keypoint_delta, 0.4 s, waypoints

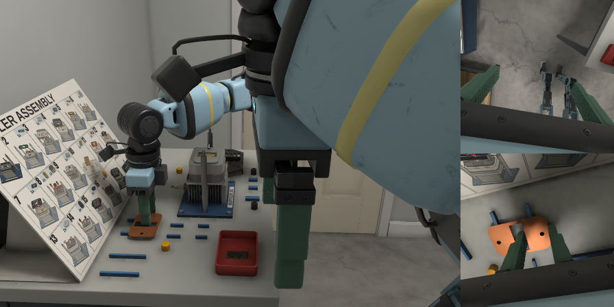R -178 452 730, -1 100 0, 4 0 100, 33. L 43 190 288, 0 100 0, 1 0 100, 110. Base. Camera 471, 0 39 92, 100 0 0

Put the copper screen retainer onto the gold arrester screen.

R550377548501500533498500468 B500500500
